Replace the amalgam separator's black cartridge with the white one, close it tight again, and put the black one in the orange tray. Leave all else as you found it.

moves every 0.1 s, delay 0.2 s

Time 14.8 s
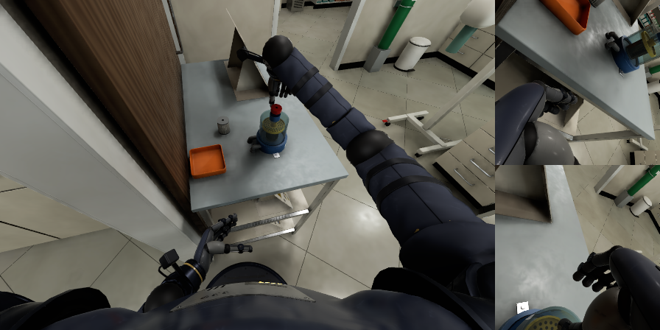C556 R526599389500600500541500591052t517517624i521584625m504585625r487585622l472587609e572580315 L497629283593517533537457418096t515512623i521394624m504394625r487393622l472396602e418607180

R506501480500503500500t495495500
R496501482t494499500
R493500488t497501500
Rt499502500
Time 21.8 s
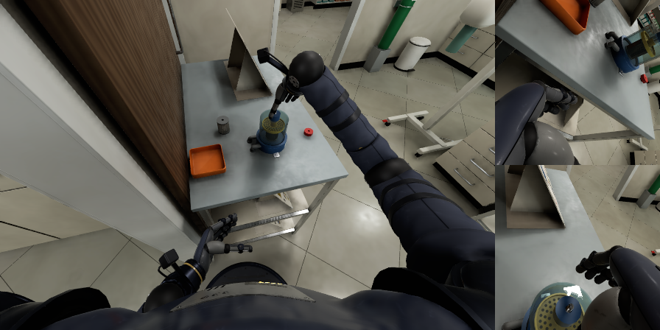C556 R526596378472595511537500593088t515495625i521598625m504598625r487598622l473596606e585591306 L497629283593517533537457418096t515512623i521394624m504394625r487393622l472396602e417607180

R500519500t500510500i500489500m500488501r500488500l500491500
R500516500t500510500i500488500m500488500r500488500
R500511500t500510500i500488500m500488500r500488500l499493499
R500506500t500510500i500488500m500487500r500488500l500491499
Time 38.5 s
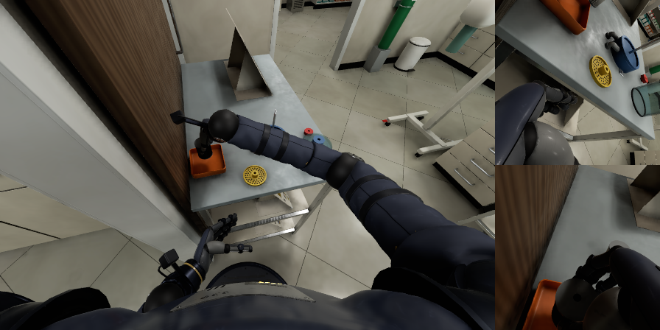C556 R464617351460592496492500600044t515517624i521576625m504577625r487570622l472572609e561593309 L497629283593517533537457418096t515512623i521394624m504394625r487393622l472396602e417607180

hold
hold
R500508500
R500516500
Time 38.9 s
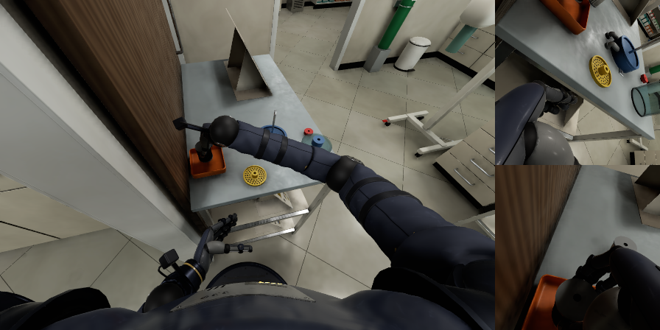C556 R463620351461592496490500600044t515517624i521576625m504577625r487570622l472572609e562595309 L497629283593517533537457418096t515512623i521394624m504394625r487393622l472396602e417607180

R501519500
R501517500
R500513500500500501500
R500508500
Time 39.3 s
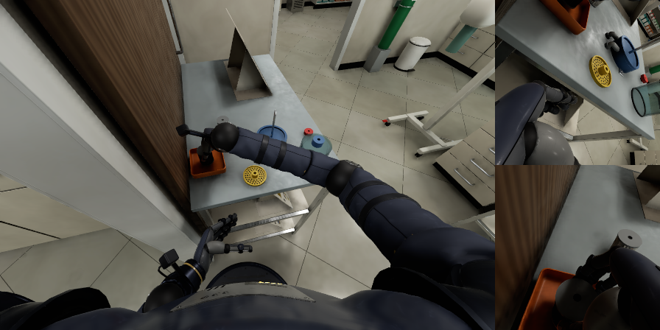C556 R464626351461592496490501600044t515517624i521576625m504577625r487570622l472572609e562597307 L497629283593517533537457418096t515512623i521394624m504394625r487393622l472396602e417607180

R500504500
hold
hold
Rt501509499i500495499m500497499
R500499500499499500500t501500500i500499500m500499500
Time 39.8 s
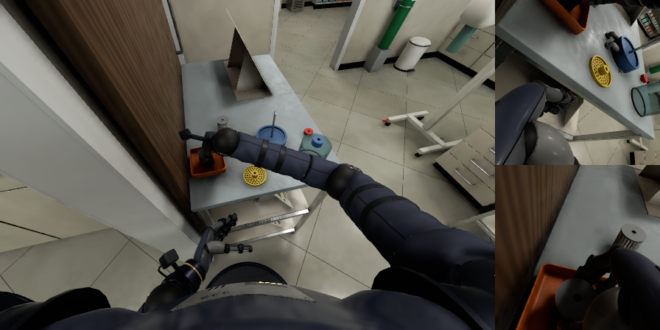C556 R463629351460591496490500600044t515517624i521576625m504577625r487570622l472572609e562599306 L497629283593517533537457418096t515512623i521394624m504394625r487393622l472396602e417607180

R500493500t500499500i500502500m500502500r500502500l500502500
R500485501t500498500i500503500m500503500r500503500l500503500
R501474503500501500500t500497500i500504500m500504500r500505500l500505500e500487509
R503468508500502500500t500492500i500507500m500507500r500512500l500512500
R507468522500504501500t500485500i500515500m500515500r500517501l500521498
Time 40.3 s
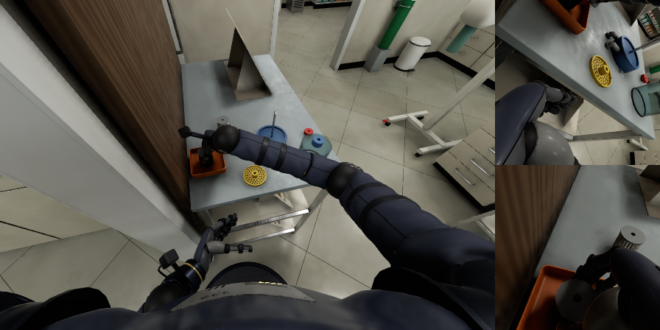C556 R463626351460591495490501599048t515515624i521578625m504579625r487572622l472573609e562598306 L497629283593517533537457418096t515512623i521394624m504394625r487393622l472396602e417607180

R510473536500506501500t500479500i500521500m500521500r500525500l500524494
R513481546501507501500t500480499i500520499m500520500r500523499l500517493
R515489549501506501500
R516496551500507501500r500508499l500505497e496485508
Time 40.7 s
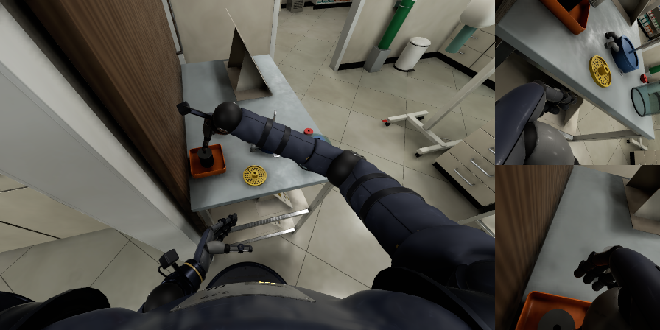C556 R466614361459591497495501600079t515500625i521595626m504594626r487591623l472595607e561591311 L497629283593517533537457418096t515512623i521394624m504394625r487393622l472396602e417607181

R515501550500507501500r500503500e493485507
R514508547501507501500e491489505
R513514542501506501500l499504498e489495502
R509518528501505501500e490501500
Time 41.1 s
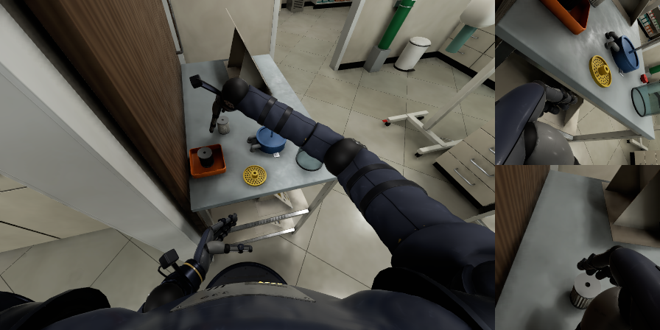C556 R472611382458591501505501600096t515488623i521604625m504606625r487607621l473601604e559584314 L497629283593517533537457418096t515512623i521394624m504394625r487393622l472396602e417607180

R504517514501503501500
R502511504501502500500
R501504501
hold
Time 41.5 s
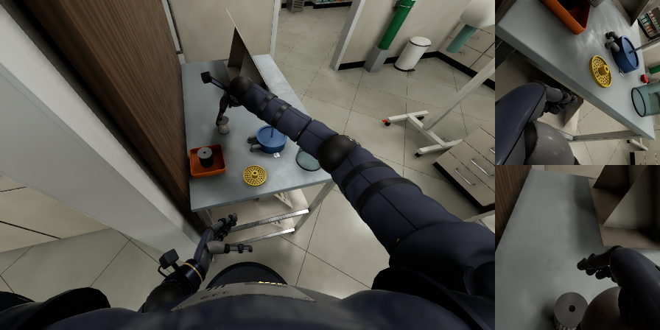C556 R476618395456590504512501599096t515487623i521604625m504606625r487607622l472604602e555584315 L497629283593517533537457418096t515512623i521394624m504394625r487393622l472396602e417607180

hold
R499507501t500504502i500496501m500496500r500495500l500497502
R499514502t500512502i500488501m500488500r500488500l500491505
R500521502t500512501i500490500r500488500
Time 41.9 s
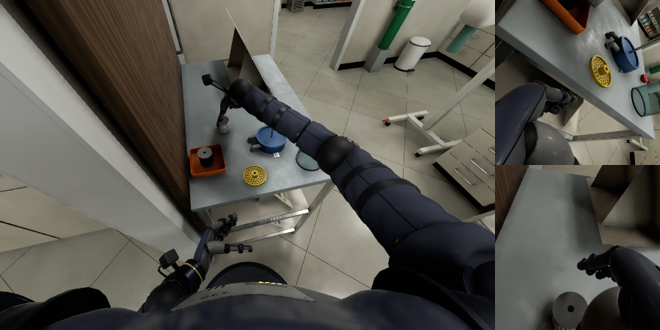C556 R476619395457590505513500599096t515487623i521604625m504606625r487607622l472605602e555584315 L497629283593517533537457418096t515512623i521394624m504394625r487393622l472396602e417607180

R500523501t500512501i500493499m500488500r500489500l501491504
R500520501i500493499m500488500r500488500l501490503
R500514500t500504499i500490500m500488500r500488500l501490502
R500507500t500502498i500489500m500488500r500488500l500488501
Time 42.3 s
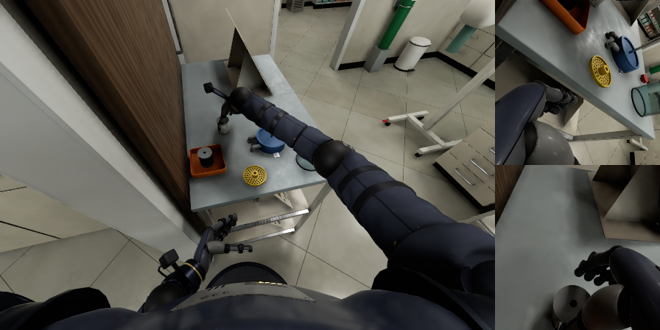C556 R476625396457590505512500599081t515497625i521592626m504595625r487595622l472596606e553587313 L497629283593517533537457418096t515512623i521394624m504394625r487393622l472396602e417607180

Rt500506499i500489500m500488500r500488500l500488500
Rt500509500i500489500m500495500r500494500l500495500
Rt500511500i500495500m500494500r500495500l500495500
R500500500t500511500i500496500r500497500l500497500
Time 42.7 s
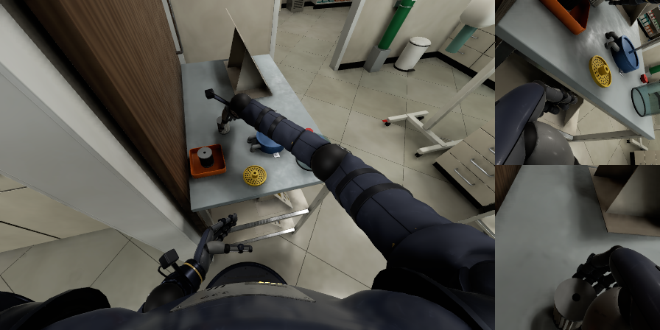C556 R476631396457590505512500599057t515506625i521579626m504578626r487578622l473580609e552588312 L497629283593517533537457418096t515512623i521394624m504394625r487393622l472396602e417607180

R500499500t500501499i500497499m500499499r500493500l500493500
R500494500t500506499i500492499m500498499
R500486500t501513499i500489498m501496499
R503473499500502500500t501517498
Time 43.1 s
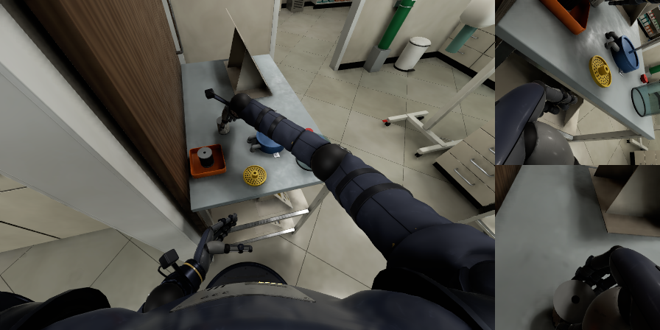C556 R476630396457590505513500599046t515513625i521574626m504575626r487572622l473574609e552588312 L497629283593517533537457418096t515512623i521394624m504394625r487393622l472396602e417607180

R507463497500504500500t501519498i500488498m500494499r500498500l500498500e512488506
R514456494500504500500t501519497i499487497m500493498r500496500l500496500e518486507
R519454492500504500500e521486507
R525456491500505500500t502518497
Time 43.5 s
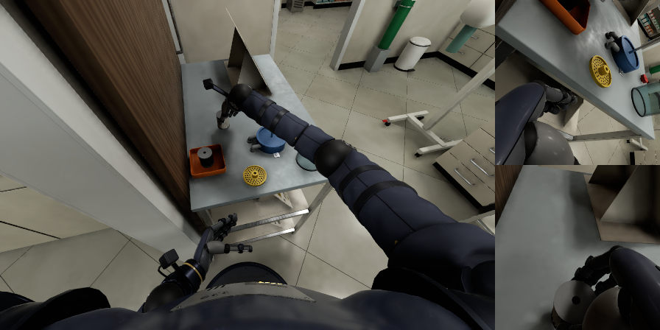C556 R477620396457590507516500599045t515513624i522573626m504574625r487568622l473571609e555585314 L497629283593517533537457418096t515512623i521394624m504394625r487393622l472396602e417607180

R529458490499505499500
R533462488499504499500
R535464487499504500500
R538468486499505500500
